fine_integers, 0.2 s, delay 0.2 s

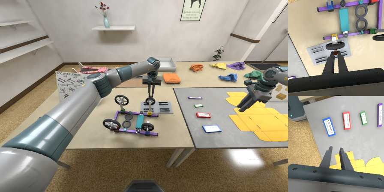R 553 -652 209, 0 0 -100, 93 -37 0, 27. L 702 -59 190, -1 0 -100, 12 99 0, 12. Base. Head 0 43. Camera 140 -5 709, 73 0 -68, 0 -100 0
55281,-65209,20924,-25991,-17602,1,2740,70249,-5921,18993,-1939,-31239,-65,1216,0,0,0,-17,7466

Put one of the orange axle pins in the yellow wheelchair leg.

55268,-65156,20963,-25996,-17605,4,2740,69962,-5879,18884,-1953,-31359,-52,0,-2,18,1,-13,7466
